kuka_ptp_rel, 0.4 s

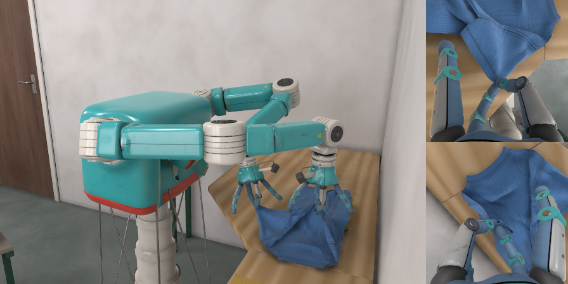R joints 99 15 -78 51 96 -89 -51, 547 1 128, 0 -1 -100, -30 95 -1, 0, tips 0 -8 121, 76 0 121, 0 3 118, -83 0 119. L joints 99 39 -96 131 -116 67 72, 351 58 68, 31 -16 -94, 62 -71 32, 0, tips 0 7 121, 83 0 119, 0 -3 118, -75 0 122. Torso joints 371. Base. Camera 661 -901 564, -42 87 -28, 90 43 0

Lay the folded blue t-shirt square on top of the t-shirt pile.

R: PTP_REL {A1 -2.60, A2 3.30, A3 -0.53, A4 11.45, A5 -1.70, A6 2.17, A7 7.55}
